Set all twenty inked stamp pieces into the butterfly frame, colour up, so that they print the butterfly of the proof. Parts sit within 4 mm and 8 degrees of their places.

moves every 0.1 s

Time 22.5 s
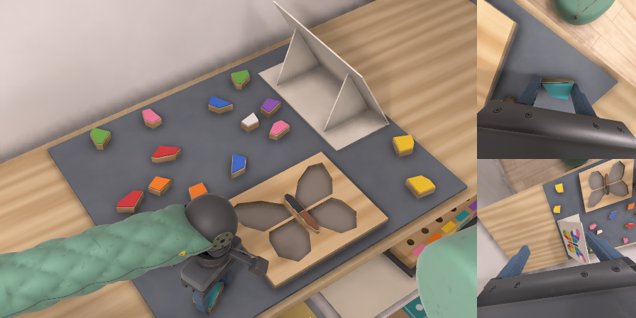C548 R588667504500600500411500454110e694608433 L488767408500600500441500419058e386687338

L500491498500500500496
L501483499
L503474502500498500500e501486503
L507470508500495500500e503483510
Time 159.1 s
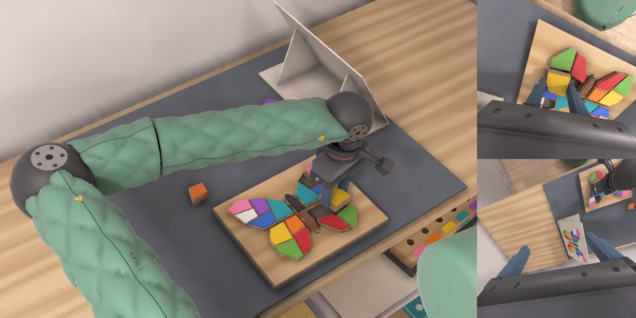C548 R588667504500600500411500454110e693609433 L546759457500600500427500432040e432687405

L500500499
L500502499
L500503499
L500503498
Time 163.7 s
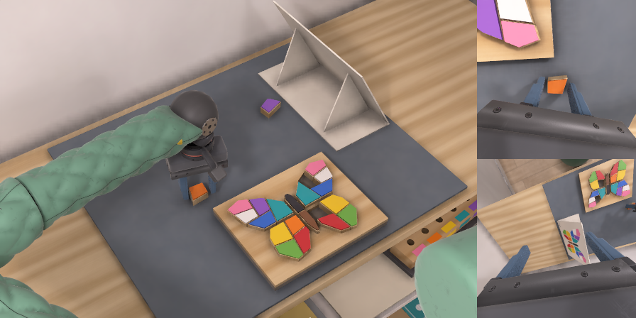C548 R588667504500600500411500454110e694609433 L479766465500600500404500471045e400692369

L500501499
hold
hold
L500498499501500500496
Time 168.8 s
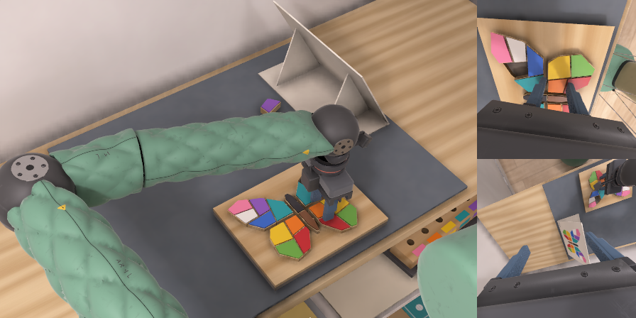C548 R588667504500600500411500454110e694608433 L540762452500600500540500408039e426687401

L499493498
L498489501501497500500
L497486505500494500516
L492487514500483500500
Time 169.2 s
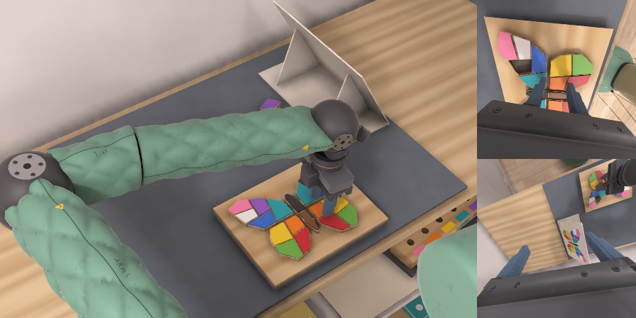C548 R588667504500600500411500454110e694608433 L539758453500600500543500410039e426686400

L485491524500471500500
L479495534500460500500e501501501
L477497543500451500500e503500503
L477498548500447500500e508500507
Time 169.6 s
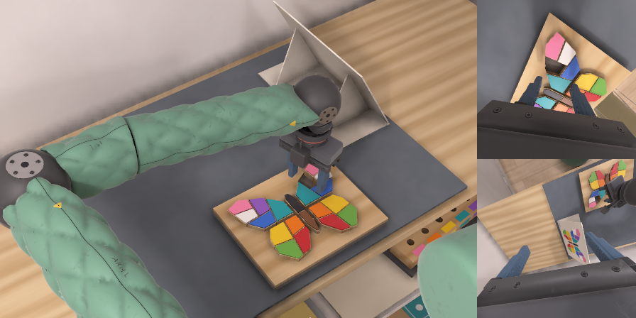C548 R588667504500600500411500454110e693608433 L532756467500600500583500445055e426684400

L478499549500446500500
L480498550501446500500
L482498549501447500500
L484498551501446500500
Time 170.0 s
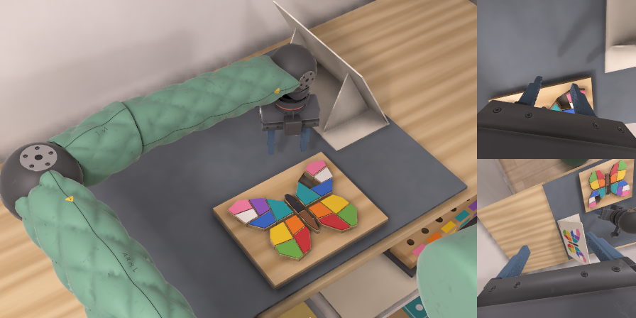C548 R588667504500600500411500454110e694609433 L523756488501600500598500520055e430685404

L486498550501447501500
L488498551500446501500
L490498551500447500500
L492500550501449500500
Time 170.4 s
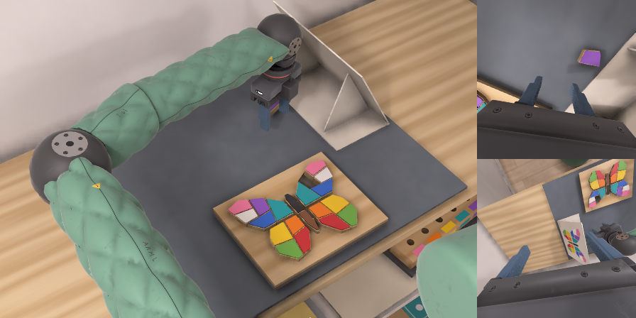C548 R588667504500600500411500454110e694609433 L518756510500600499556501583055e440686411

L494503547501452500500
L497506535501463500500
L498508522501476501500
L499508511501487501500
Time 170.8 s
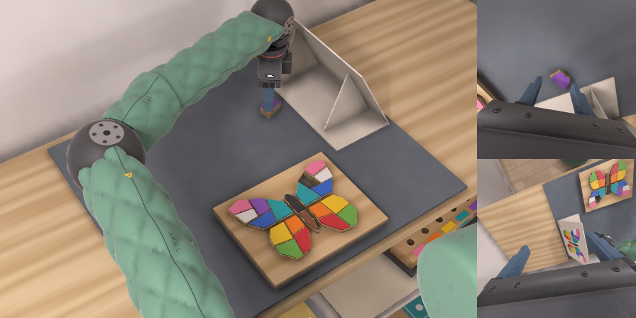C548 R588667504500600500411500454110e693609433 L516759526500600499504501600055e451688418

L500506503
hold
hold
L500499499
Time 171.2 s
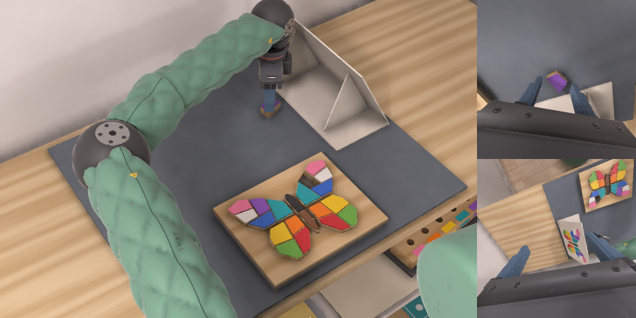C548 R588667504500600500411500454110e694609433 L516761527500600500500500600055e452689419

hold
hold
L500502498
L500506498
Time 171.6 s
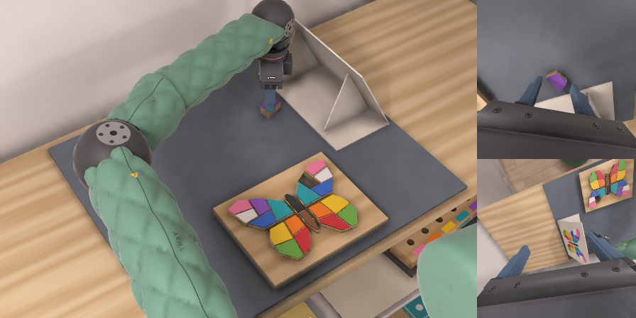C548 R588667504500600500411500454110e694609433 L517762527500600500500500600055e452690419

L500509499
L500510499
L499508499
L499504499500500500487
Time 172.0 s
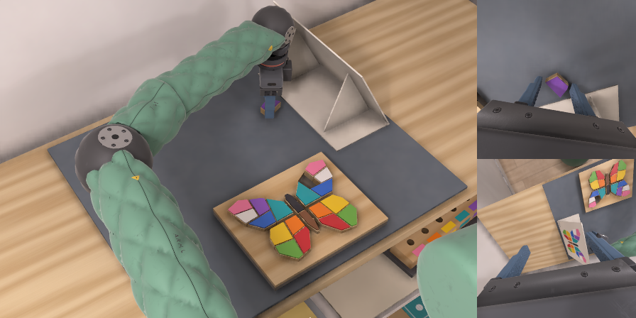C548 R588667504500600500411500454110e694609433 L517766527500600500500500600055e452692419

hold
hold
hold
hold
L500493499501499500496
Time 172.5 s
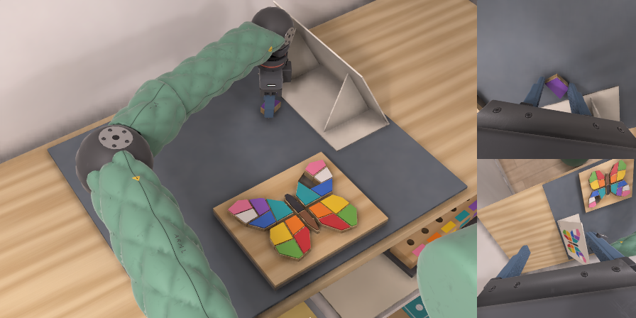C548 R588667504500600500411500454110e694609433 L517767527500600500500500600045e452692419

L500485498e505495502
L500475497500502500500
L500469496500507500500
L500471492500516499500
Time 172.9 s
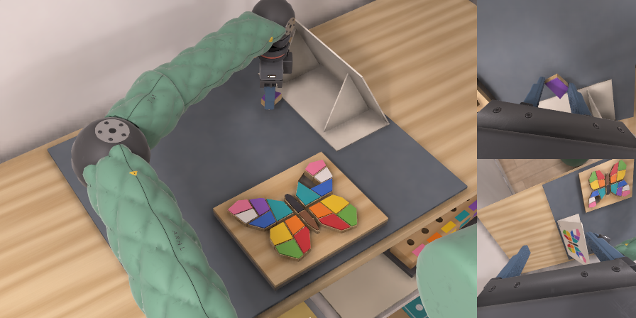C548 R588667504500600500411500454110e694609433 L517758527500600500504500600045e451687418

L499481486500527500500
L499490481500539500500
L501495479500546500500
L501497478499549500500
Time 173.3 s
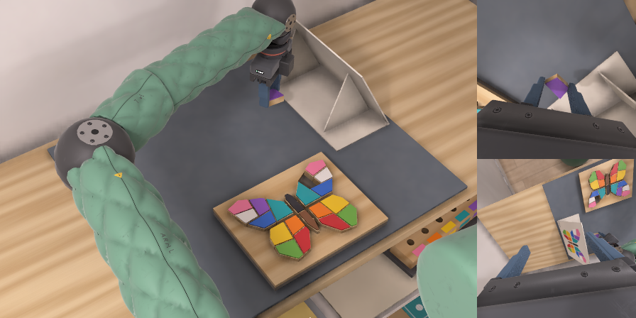C548 R588667504500600500411500454110e693609433 L516753520500600501552499585045e446685415

L503498477499551500500
L502499477500551500500
L503499476500552500500
L503499476500551500500
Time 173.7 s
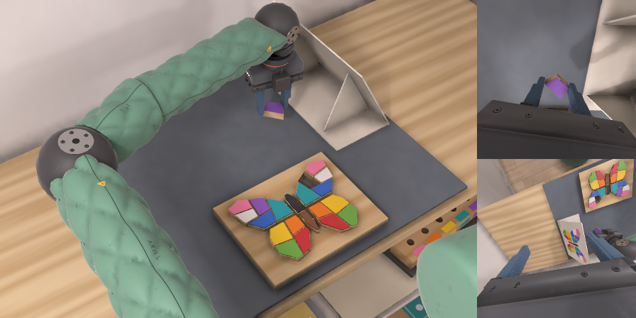C548 R588667504500600500411500454110e694609433 L518753511500600500596500528045e440686411

L504498477500552500500e493505496
L504499477500552500500e494502496
L505498477500551500500e494504496
L505500477499551500500e494509496
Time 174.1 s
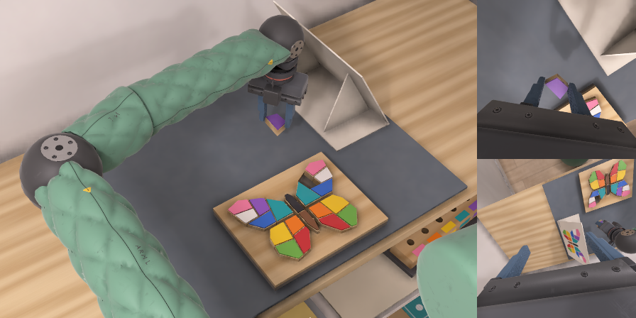C548 R588667504500600500411500454110e694609433 L519754502500600501589501455045e435686408

L506497478499551500500e496504497
L506500478500550500500
L507499478500551500500
L508496479500551500500
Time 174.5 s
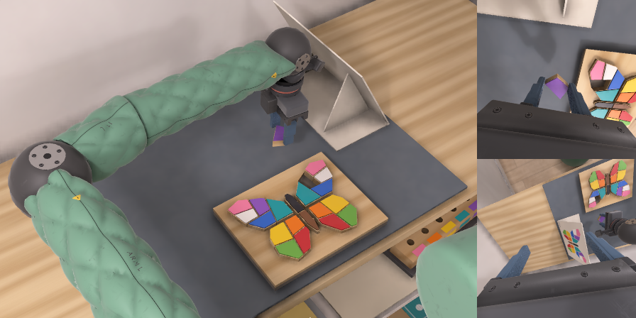C548 R588667504500600500411500454110e693609433 L522754494500600501544501410045e432686405

L508499478499551500500
L508499478499551500500
L508499479500550500500
L510498479500552500500e498504499
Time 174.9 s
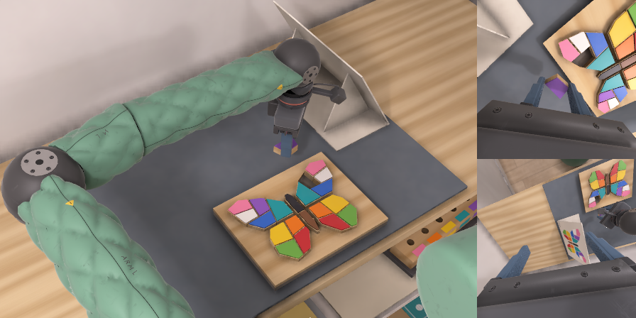C548 R588667504500600500411500454110e693609433 L526753484500600500464500407045e429688403

L511498479500552500500e501502501
L511498480500551500500e501502501
L511500480499550500500e502506502
L511497481499550500500e502503502
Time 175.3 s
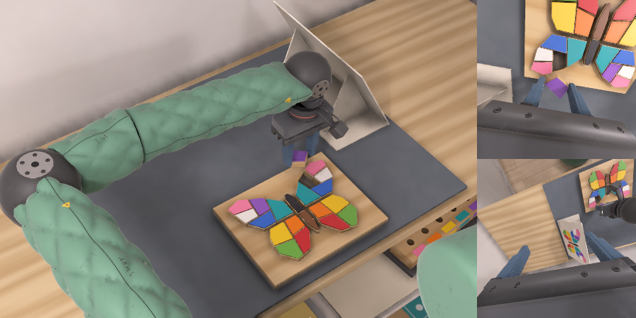C548 R588667504500600500411500454110e694609433 L530753476500600500410500456045e428687402

L511499482500548500500
L509500484500541500500
L507502488500530500500
L504506493500517500500
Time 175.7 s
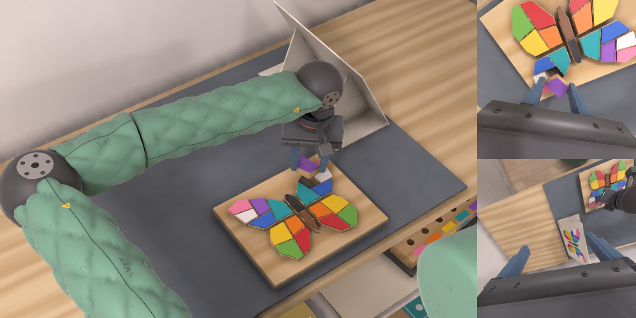C548 R588667504500600500411500454110e693609433 L534754470500600500401500513045e428688402

L501508497500507500500
L500508499
L500507499
L500504498
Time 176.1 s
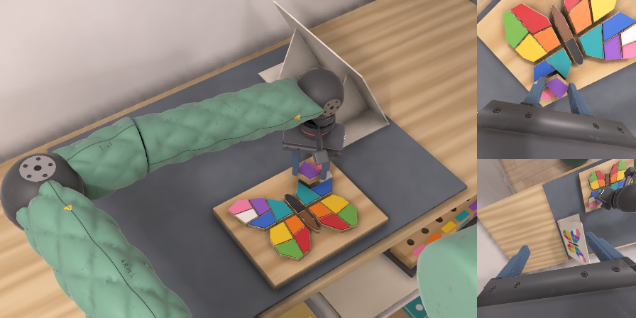C548 R588667504500600500411500454110e693609433 L535758470500600500402500520045e429690403

hold
hold
hold
L499499499500501500500
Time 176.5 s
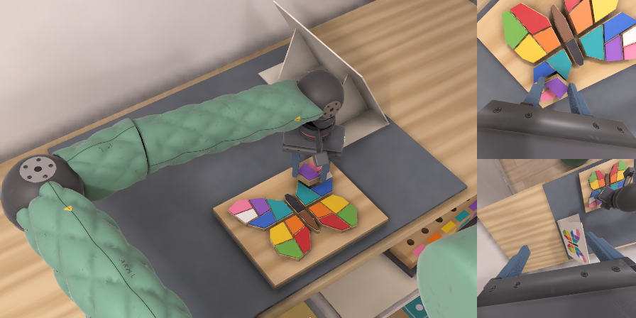C548 R588667504500600500411500454110e693609433 L535758470500600500402500520045e428691403

L499500498
L499502498
L499503498
L500503498
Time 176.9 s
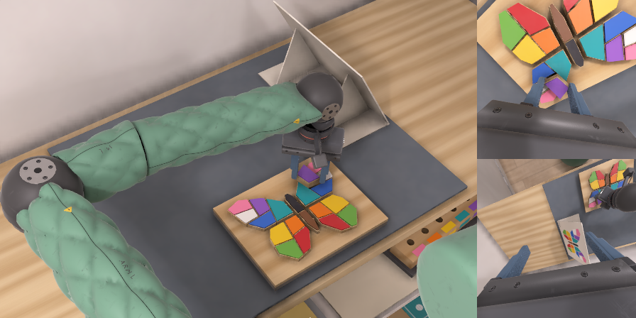C548 R588667504500600500411500454110e693609433 L534760469500600500402500520045e428691403

L502503498
L503503497
L501502498
L500501499
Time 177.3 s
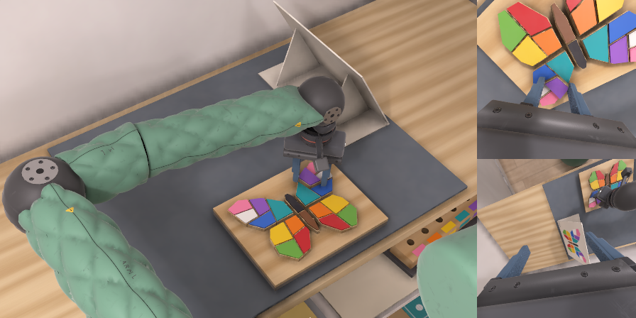C548 R588667504500600500411500454110e693609433 L535761469500600500402500520045e429692403

L500501499
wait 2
L500499499500500500510
L500499499500500500505
hold
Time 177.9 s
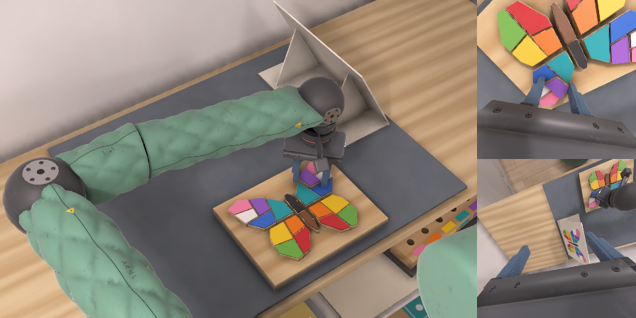C548 R588667504500600500411500454110e693609433 L535762469500600500402500520049e429693403

hold
L500498498
L499491498
L499481499
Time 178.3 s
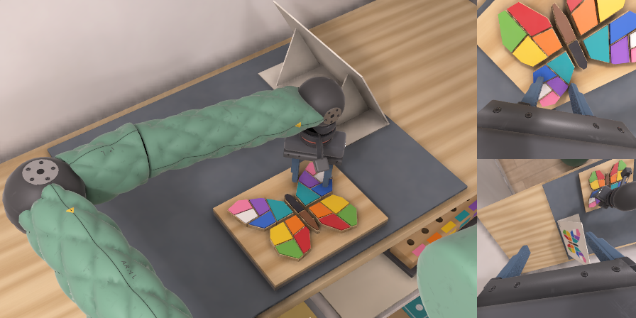C548 R588667504500600500411500454110e693609433 L535761469500600500402500520050e429692403

L501466498
L503453496500500500510
L507441494e504470501
L511435491e507465502
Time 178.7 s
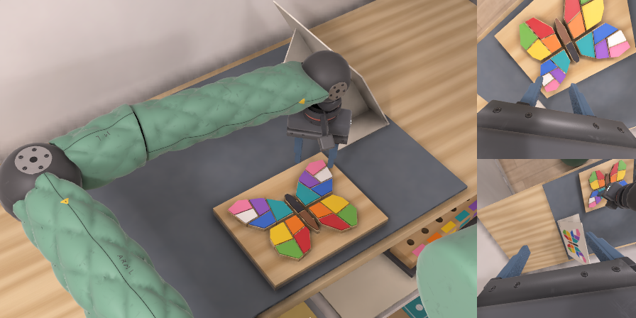C548 R588667504500600500411500454110e694609433 L537743468500600500402500520060e429682403

L515435487
L517437485
L517446486
L515455487
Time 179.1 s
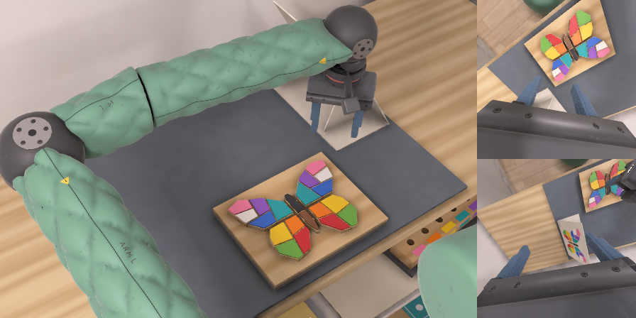C548 R588667504500600500411500454110e693609433 L543717463500600500402500520060e433668403

L511471490
L507485493
L503495496
L501498498
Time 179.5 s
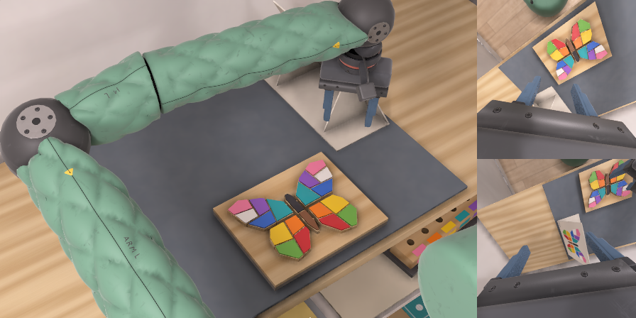C548 R588667504500600500411500454110e693608433 L547710460500600500402500520060e435664404

hold
hold
hold
hold
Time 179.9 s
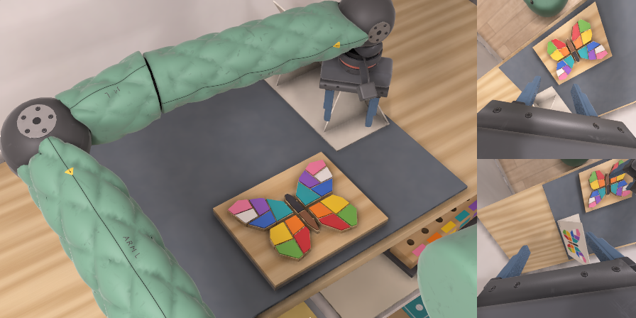C548 R588667504500600500411500454110e693608433 L547710460500600500402500520060e435664404

hold
hold
hold
hold
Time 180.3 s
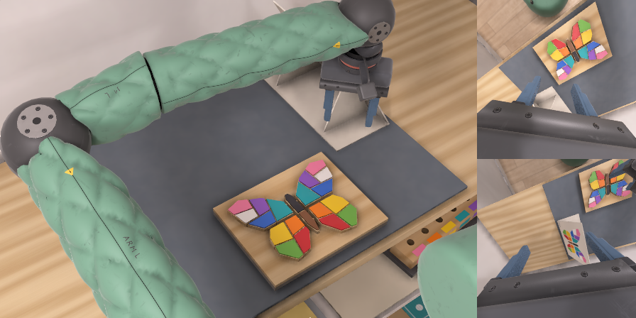C548 R588667504500600500411500454110e693609433 L547710460500600500402500520060e435664404

done
